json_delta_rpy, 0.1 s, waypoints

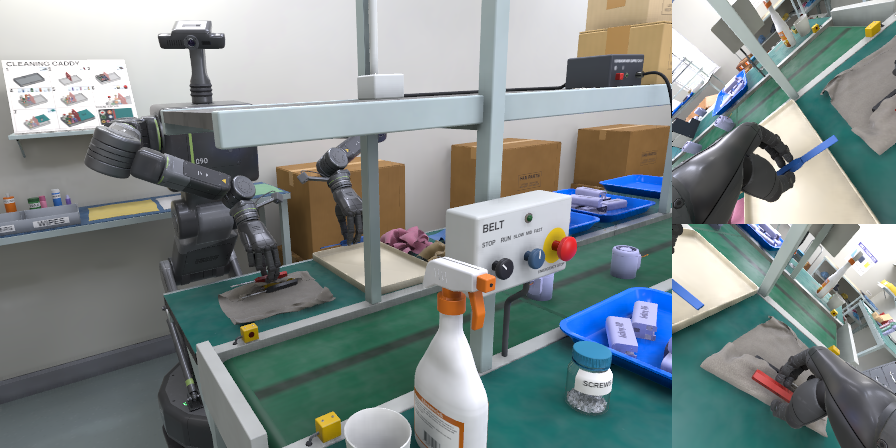R 454 -5 35, 0 0 -100, 100 5 0, 24, tips 15 27 125, 24 66 126, 6 67 126, -10 41 66, -22 39 59. L 462 235 81, 2 0 -100, -100 4 -2, 11, tips 14 -33 124, 23 -59 125, 6 -59 125, -10 -43 55, -22 -42 51. Base. Camera 1483 -398 461, -83 48 -27, 51 86 -5

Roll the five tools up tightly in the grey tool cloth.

{"right": {"position": {"x": 0.0, "y": -0.1, "z": 7.5}, "rotation": {"roll": 0.1, "pitch": 0.0, "yaw": 0.6}, "thumb": {"thumb_x": 0.2, "thumb_y": 0.2, "thumb_z": 0.1}, "index": {"index_x": -0.2, "index_y": 1.4, "index_z": 0.0}, "middle": {"middle_x": -0.5, "middle_y": -0.5, "middle_z": -0.3}, "ring": {"ring_x": -0.1, "ring_y": 0.1, "ring_z": -1.2}, "little": {"little_x": 0.5, "little_y": 0.1, "little_z": -0.9}}, "left": {"position": {"x": -0.1, "y": -5.6, "z": 0.9}, "grip": 0.00, "thumb": {"thumb_x": 0.7, "thumb_y": -15.0, "thumb_z": -5.0}, "index": {"index_x": -0.4, "index_y": 7.1, "index_z": -2.1}, "middle": {"middle_x": -0.7, "middle_y": 7.6, "middle_z": -3.3}, "ring": {"ring_x": -0.2, "ring_y": -0.4, "ring_z": -0.2}, "little": {"little_x": 0.4, "little_y": 0.0, "little_z": 0.0}}, "base": {"forward": 0.3, "left": 0.0, "turn_left": 0.0}}
